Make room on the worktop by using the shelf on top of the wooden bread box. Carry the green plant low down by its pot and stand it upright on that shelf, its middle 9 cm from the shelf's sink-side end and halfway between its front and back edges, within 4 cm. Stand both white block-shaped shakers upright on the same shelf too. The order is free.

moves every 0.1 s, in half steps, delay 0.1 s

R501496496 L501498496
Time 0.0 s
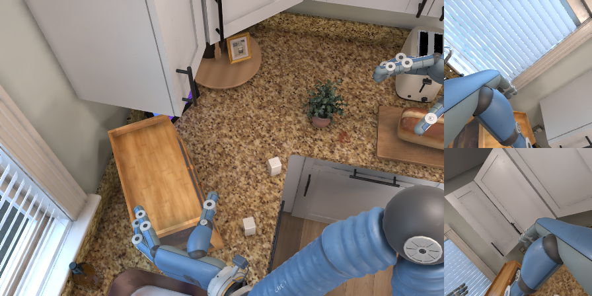C560 R608735422410525463459485590154t526483696i537667699m507668700r478668694e788723399 L463749354487522597598487516154t526517696i537333699m507332700r478331694e567650304

hold
Li502500500m501500500r500517502
L500498497i503500500m502500500r500566490
Li504500500m503500500r502593454
Lm503500500r504580417
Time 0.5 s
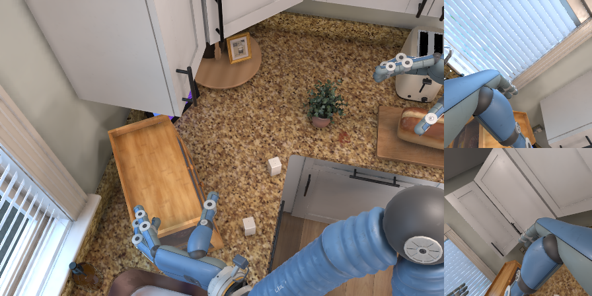C560 R608734422410525463459485590154t526483696i537667699m507668700r478668694e788723399 L463749355487522597598487516154t526517696i540333699m509332700r478399681e567650304

Lr504537426
hold
hold
L501498498t500499500i500502501m500501500r500500497
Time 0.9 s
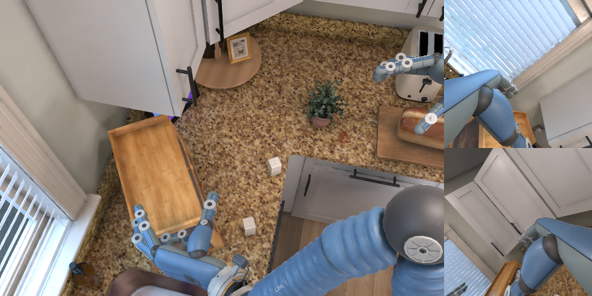C560 R608734422410525463459485590154t526483696i537667699m507668700r478668694e788723399 L463749355487522597598487516154t526518696i541333699m511332700r482436608e567650304

L508508509499506502500t500491502i500513501m500509500r500500499
L519520524498510503500t500486502i500515501m500512500
L534538548496518505500t500486501i500512500m500512500
L549552569495526506500i501510499m500512500e474542555
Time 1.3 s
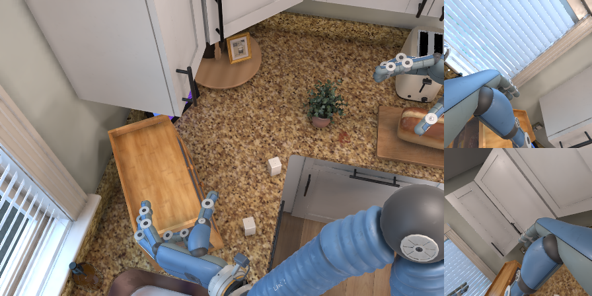C560 R608734421410525463459485590154t526483696i537667699m507668700r478668694e788723399 L465752358491523597599488512134t526506698i541348700m511344699r482436607e566652307

L561564583492530507500t500496500i500511500m500512500e473552567
L566572589491532508500i500512500m500512500e476558572
L570574590491534508500t500497498i500513500m500512500e479560572
L573574589491534508500t500490499i500512500m500512500e483562570
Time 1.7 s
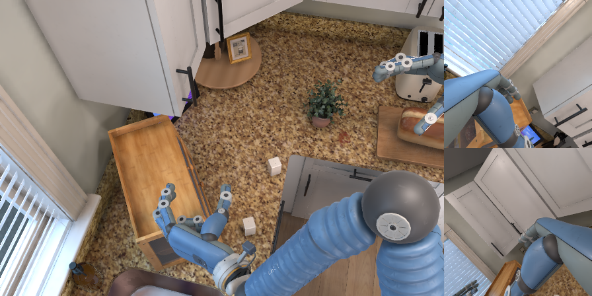C560 R607735422410525463459485590154t526483696i537667699m507668700r478668694e788723399 L476763372506528596600493495114t527501698i541363700m511359700r482436607e562660317

L574576588491534508500t500489500i500512500m500512500e489564569
L574576588491532508500t500488500i500512500m500512500e493564567
L570578587491530508500t500488500i500511500m500512500e495568566
L570578587492530507500t500489500i500505500m500511500e498570566
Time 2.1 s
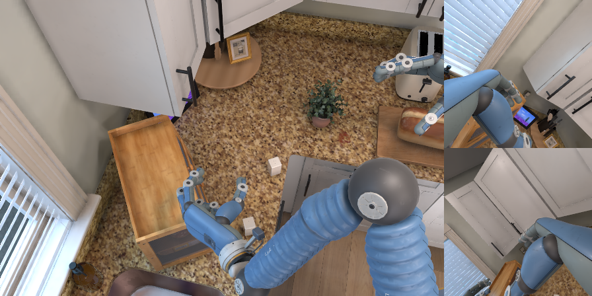C560 R608734422410525463459485590154t526483696i537667699m507668700r478668694e788723399 L489776387522533592597498477083t527486698i542378700m511374700r482436607e561670327

L569582589492532507500t500489500i500503500m500505500e493568560
L567584587492532507500t500489500m500503500e471556538
L565586586491532508500t500501500e469554532
L564586585491530508500t500495499i500504499m500505499r500500498e477560538
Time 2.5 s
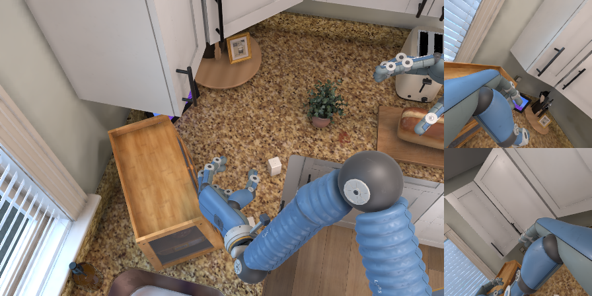C560 R608735422410525463459485590154t526483696i537667699m507668700r478668694e789723399 L501790402537538585592500460067t527474698i541381700m511381700r482436607e558679334

L561588583490532510500t500497500i501500500m500501500r500499500e493572550
L559590584490532510500t500494500i500499500r500500501e501580556
L557594585490532510500t500498500i500499500m500499500r500500501e497584550
L555598583490532510500t500491499i499504499m500503499r500500497e472576534
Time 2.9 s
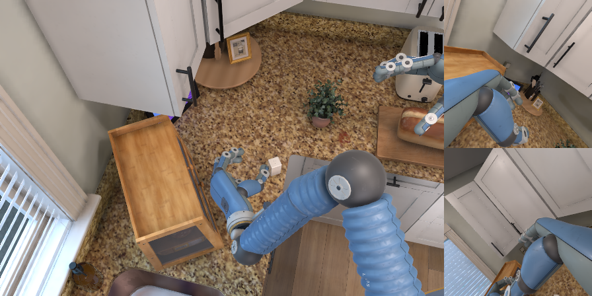C560 R608734422410525463459485590154t526483696i537667699m507668700r478668694e789723399 L512805415550544575582502443063t527471698i542382699m511382699r482435607e556690342

L549602582490532510500t500498500i500501500m501500500r500500499e466578529
L544604578490532510500i500499501m500498501r500500501
L540606577489534512500m500497501r500500502
L537610575490534513500
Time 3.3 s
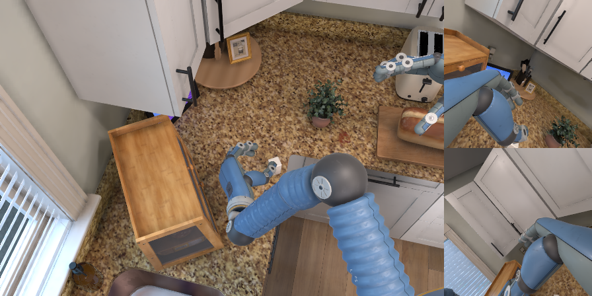C560 R608734422410525463459485590154t526483696i537667699m507668700r478668694e789723399 L521823428562550561569502428061t527468698i542382700m511381700r482435606e551703346

L533614572489534514500t500501500e490620540
L527616568489534514500e488630536
L520612557489534514500e490630530
L512604547490532513500
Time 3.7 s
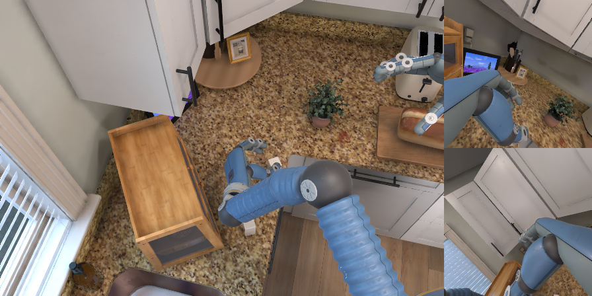C560 R608735422410525463459485590154t526483696i537667699m507668700r478668694e789723399 L527842439570557542551501414062t527469698i542382700m511381700r482435607e548722352

L506586535493526512500
R499496494 L502564524496518509500
L499538512
hold
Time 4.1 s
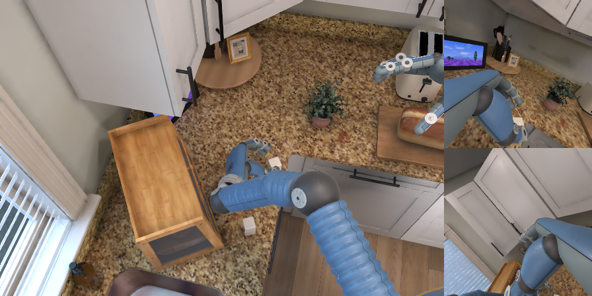C560 R608735422410525463459485590154t526483696i537667699m507668700r478668694e789723399 L529855443573561529537499407062t527469698i542382700m511381700r482435607e546737353

L496502499
hold
L498496499500498503500
hold
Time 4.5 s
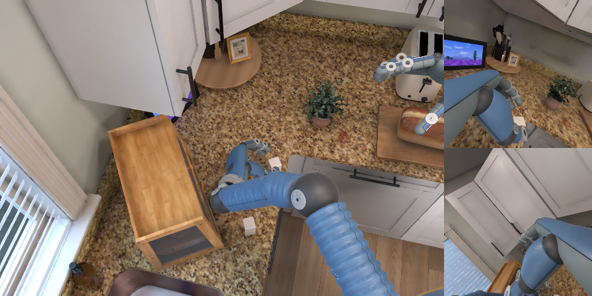C560 R608734422410525463459485590154t526483696i537667699m507668700r478668694e789723399 L528856444572562530539500408062t527469698i542382700m511381700r482435607e546737353

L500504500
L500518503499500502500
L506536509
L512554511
